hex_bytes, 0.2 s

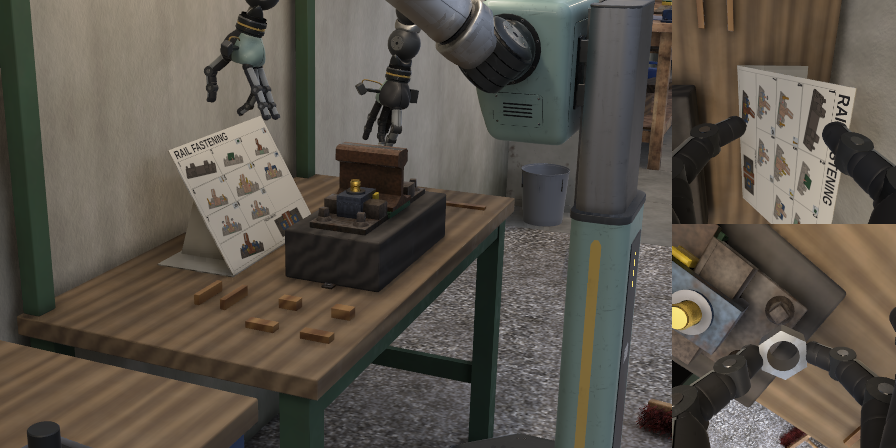R 121 522 2338, -17 98 -6, -30 0 96, 26, tips 0 -23 144, 23 78 145, 0 21 146, -23 89 140. L -219 371 2027, -32 95 0, -86 -29 41, 54, tips 0 37 145, 23 -102 129, 0 -35 146, -23 -100 131. Base. Camera 752, 0 30 95, 100 0 0

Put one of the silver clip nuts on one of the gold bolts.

88E670756849800649E8E800800800800800800800800800800800800800800800800800800930800800800800800800800800800800800800800800800
